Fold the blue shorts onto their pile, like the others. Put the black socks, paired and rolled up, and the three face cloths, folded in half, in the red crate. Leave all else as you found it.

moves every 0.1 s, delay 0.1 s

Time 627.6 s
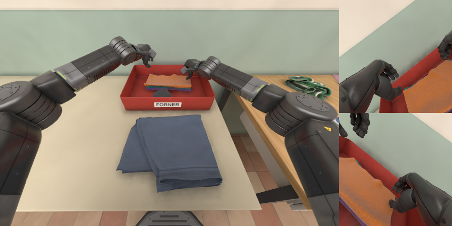C548 R526582405485588545482452586027t515525625i521568625m504567625r487568621l472570609e582554296 L475566404516587548482550415028t515474624i521432625m504432625r487432622l472430610e416546297 E500534

R499476497502500500500t500501500
R499476496
R499478496501501500500
R499479497501501500500
R499482497
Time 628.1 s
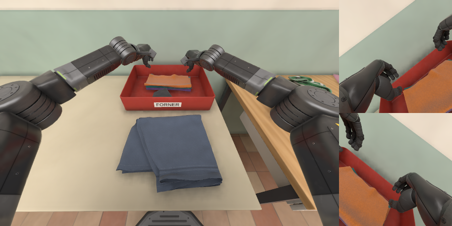C548 R526572404486587547483451585026t515526625i521568625m504567625r487568621l472570609e582549296 L475566404516587548482550415028t515474624i521432625m504432625r487432622l472430610e416546297 E500534

R499486497501500500500
R500492497
Re499496500
hold
hold
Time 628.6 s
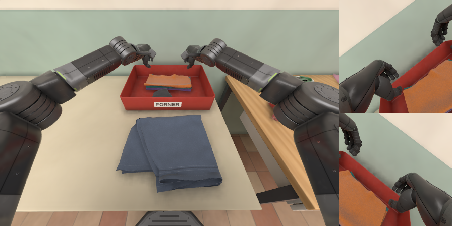C548 R526568404486587548482450585026t515526625i521568625m504567625r487568621l472570609e583546295 L475566404516587548482550415028t515474624i521432625m504432625r487432622l472430610e416546297 E500534

hold
hold
R502492492t500497500i500502500m500503500r500503500l500503500 L498493492t500504500i500496500m500496500r500495500l500496500
R503485484499500500500t500492500i500508500m500508500r500508500l500508500 L495487484499500500500t500509500i500491500m500491500r500490500l500490500
R505478477t500487500i500513500m500514500r500512500l500513500 L492481476t500514500i500486500m500486500r500488500l500487500e481488491
R506477473498499500500t500483500i500517500m500516500r500516500l500516500 L491480472498500500500t500517500i500483500m500483500r500487500l500483499e480488490
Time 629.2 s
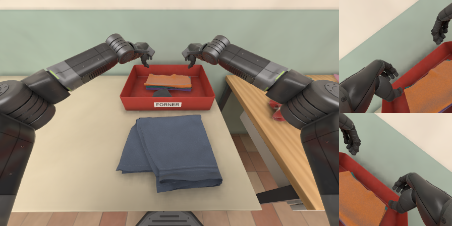C548 R527562397486587547482451585045t515517625i521577625m504577625r487577622l472580609e588544293 L472561397515587547482549415048t515484624i521422625m504421625r487422622l472419610e411543294 E500534

R508480469497499500500t500482500i500518500m500517500r500518500l500516499 L490483468497501501500t500518500i500482500m500482500r500484500l500484497e478490488
R508484466496499500500t500481500i500516500m500518500r500519500l500514497 L489486466496501501500t500519500i500482500m500482500r500483500l500485495
R509487464495499499500t500483499i500517500m500518500r500519500l500513495 L489488464495501501500t501515500i500483499m500482500r500479500l500488494
R510489463495498499500t500485498m500516500r500511500l500511495e522490485 L488489463495502501500t500514499i500488499m500487500r500487500
R511491463495498499500r500507500l500508496 L488492464495502501500i500493499r500492500l499491496
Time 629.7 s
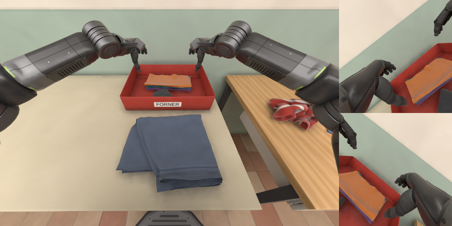C548 R532555379485590541480457588096t515490624i521603625m504604626r487603622l472602604e600539286 L466555379515590541479543412096t515510624i521395624m504395625r487396622l473401605e398539287 E500534

R510494465495498499500i500504499r500504500 L489494467495502501500r500496499
R508496470496499499500r500504500 L491496471496502501500
R507497476496499499500 L493497476496501501500l500498499
R504498486 L496498486
R502499494
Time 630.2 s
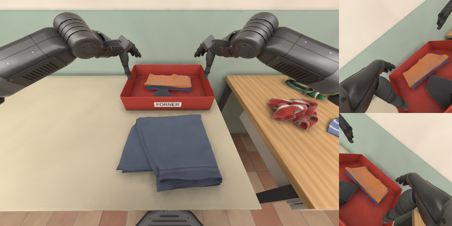C548 R535554368486592535478462590096t515488623i521605625m504607626r487607622l472605602e608538280 L463554368514592535477538410096t515512623i521395624m504394625r487393621l472395602e390538281 E500534

hold
hold
hold
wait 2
R499498500
hold
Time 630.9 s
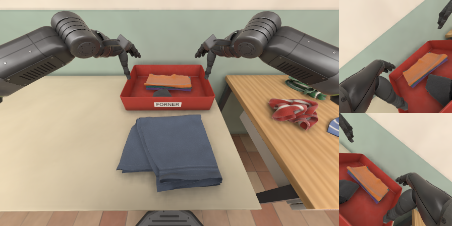C548 R535554368486593535478463590096t515488623i521605625m504607626r487607622l472605602e608538280 L463554368514593535477537410096t515512623i521395624m504394625r487393621l472395602e390538281 E500534

hold
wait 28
R501499497 L499499497
R505498489 L496498489e494497494
R509497480499499500500 L492497480499501500500
R512496471498499499500e516496484 L488496471498501501500
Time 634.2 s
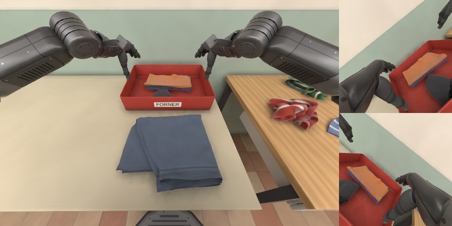C548 R536553365486593535478463590096t515488623i521605625m504607626r487607622l472605602e610538277 L461553365514593535477537410096t515512623i521395624m504394625r487393621l472395602e387537277 E500534

R515496465497499499500 L486496466497501501500
R517496461497499499500 L484497461496501501500
R519498459496499499500 L483497459496501501500
R519497458496499499500 L483496457496501501500
R519496458496499499500 L483496457496501501500
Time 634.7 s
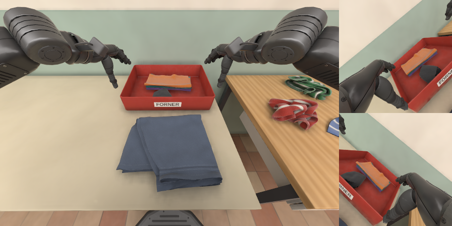C548 R545552344487595530476468592096t515488623i521605625m504607626r487607622l472605602e621538265 L452552344513595529475532408096t515512623i521395624m504394625r487393621l472395602e377538266 E500534

R518496460496499499500 L484497460496501501500
R516497463496499499500 L485497464497501501500e485501474
R514497469497499499500 L487497469497501501500e487500477
R511497475498499499500e510499481 L490498475
R507498485 L495498485498501500500
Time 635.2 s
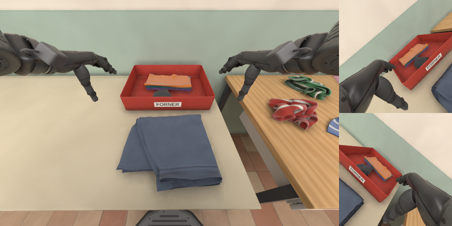C548 R553551328488596525474472593096t515488623i521605625m504607626r487607622l472605602e629539253 L445551328512596525473527408096t515512623i521395624m504394625r487393621l472395602e369539253 E500534

R502499494499500500500 L498498494
hold
hold
hold
hold
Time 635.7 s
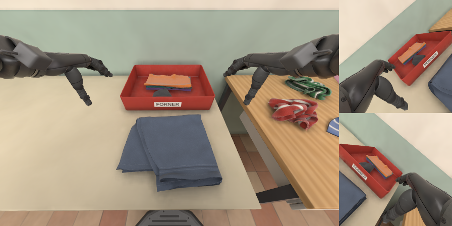C548 R554552325488596524474474593096t515488623i521605625m504607626r487607622l472605602e629539252 L444551326513596523473526407096t515512623i521395624m504394625r487393621l472395602e369539252 E500534

hold
hold
hold
hold
hold
